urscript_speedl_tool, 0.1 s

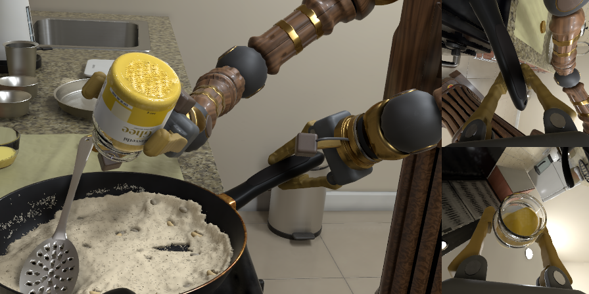R -82 198 590, -24 -36 -90, 76 50 -41, 73. L 112 328 780, -59 57 57, -43 -82 38, 19. Camera 415, 2 36 93, 100 -7 0

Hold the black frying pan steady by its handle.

speedl(in_tool([0.002, -0.006, 0.003, -0.01, 0.01, 0.34]), a=5) # right
rq_move(93) # right
speedl(in_tool([0.000, 0.000, 0.000, 0.00, 0.00, 0.00]), a=5) # left
rq_move(255) # left
